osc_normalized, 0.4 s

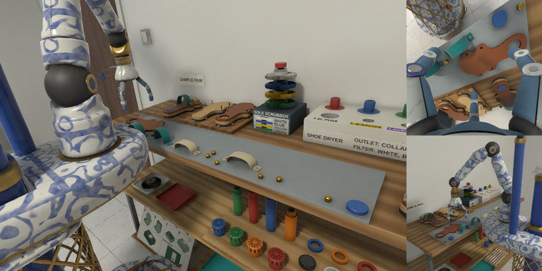R 354 236 135, 1 -1 -100, 86 51 0, 131, tips 0 -74 147, 64 37 146, -63 36 146. Base. Camera -159 -640 370, 66 64 -40, 66 -74 -10

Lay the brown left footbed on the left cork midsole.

[0.251, 0.198, -0.347, 0.010, 0.009, -0.014, -0.84, 0.000, 0.000, 0.000, 0.000, 0.000, 0.000, 0.000, 0.000, 0.000, 0.000, 0.000, 0.000]
